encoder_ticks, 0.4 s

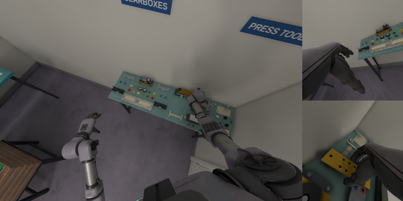R joints 13 20 45 -13 -77 122, 341 -570 20, 1 0 -100, -57 -82 0, 63, tips 15 8 124, 24 86 125, 5 86 125, -11 40 66, -27 38 60. L joints -14 14 123 22 -59 -7, 436 276 231, 21 -9 -97, -94 24 -23, 96, tips 15 12 123, 26 -105 124, 5 -106 125, -16 -106 122, -40 -102 103. Torso joints 646. Base. Camera 212 -19 933, 34 -12 -93, -35 -94 0
2195,2275,2561,1898,1172,3438,63,15,8,124,24,86,125,5,86,125,-11,40,66,-27,38,60,1887,2209,3449,2297,1382,1972,96,15,12,123,26,-105,124,5,-106,125,-16,-106,122,-40,-102,103,646,0,0,2048

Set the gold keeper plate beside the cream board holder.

2198,2273,2550,1894,1180,3441,58,15,11,124,24,82,125,5,83,125,-11,40,66,-27,38,60,1887,2210,3449,2297,1382,1972,96,15,12,123,26,-105,124,5,-106,125,-16,-106,122,-40,-102,103,646,0,0,2048
